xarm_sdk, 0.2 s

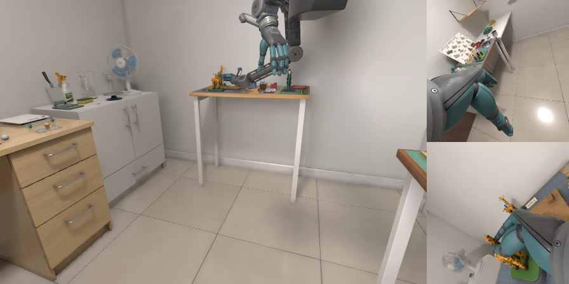R 424 -536 933, 96 -25 9, -26 -97 2, 4, tips 16 32 124, 16 59 126, 7 44 68, -10 41 60. L 272 409 1017, 7 -4 -100, 27 -96 6, 96, tips 15 12 123, 21 -106 124, 4 -106 125, -13 -107 122. Base. Camera 443 1232 1063, 3 -94 -34, -100 -1 -3
right.set_servo_cartesian([424.3, -535.5, 933.3, 11.3, -84.8, 153.8])
right.set_gripper_position(38)
right.move_thumb(15.6, 32.2, 124.3)
right.move_index(16.1, 58.7, 126.3)
right.move_middle(6.7, 44.3, 68.0)
right.move_ring(-9.8, 40.9, 60.3)
left.set_servo_cartesian([272.3, 409.3, 1017.2, 176.6, -3.4, 16.0])
left.set_gripper_position(850)
left.move_thumb(15.0, 12.0, 123.1)
left.move_index(21.1, -105.6, 124.2)
left.move_middle(4.0, -106.2, 125.3)
left.move_ring(-12.6, -106.9, 121.5)
base.move(0.0, 0.0, 0.0)

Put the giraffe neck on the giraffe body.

right.set_servo_cartesian([424.3, -535.4, 933.3, 11.4, -84.8, 153.7])
right.set_gripper_position(37)
right.move_thumb(15.1, 31.1, 124.3)
right.move_index(16.1, 59.2, 126.3)
right.move_middle(6.6, 44.3, 68.1)
base.move(0.0, 0.1, 0.0)
